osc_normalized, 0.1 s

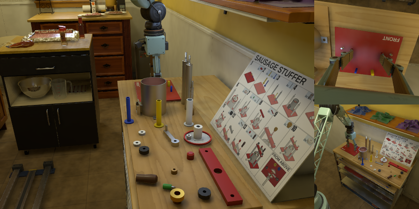R 853 319 903, 3 0 -100, 2 100 0, 111. Base. Camera 656 -946 1378, 14 90 -41, 99 -16 -1

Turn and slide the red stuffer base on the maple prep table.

[0.010, 0.001, 0.029, 0.000, 0.000, 0.000, -0.26, 0.000, 0.000, 0.000]
